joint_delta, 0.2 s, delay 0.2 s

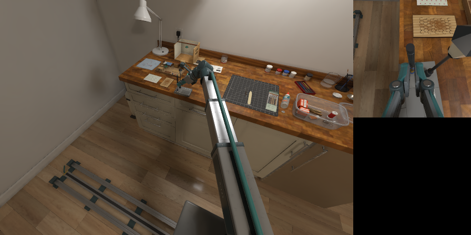R joints -27 95 192 147 39 -72 -69, 771 527 78, 6 71 -71, 100 -1 8, 6. Torso joints 579. Camera 25 203 665, 59 27 -76, 42 -91 0

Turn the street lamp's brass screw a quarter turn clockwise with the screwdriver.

R473503482482401609727494
